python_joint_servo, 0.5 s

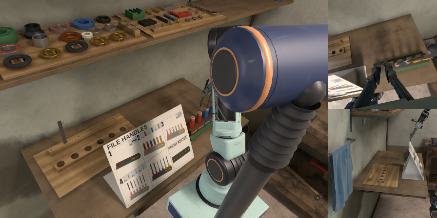R joints 8 25 -53 110 55 56 -96, 429 -323 273, 44 6 -90, 12 -99 -1, 15. Torso joints 419. Base. Camera -155 450 942, 57 -50 -65, -59 -80 9
arm.servo_j([0.137, 0.440, -0.923, 1.917, 0.967, 0.977, -1.682])
arm.gripper.move(0.015)
torso.move(0.419)
base.move(0.000, 0.000, 0.000)

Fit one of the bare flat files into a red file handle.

arm.servo_j([0.184, 0.478, -0.887, 1.936, 1.018, 0.950, -1.749])
arm.gripper.move(0.000)
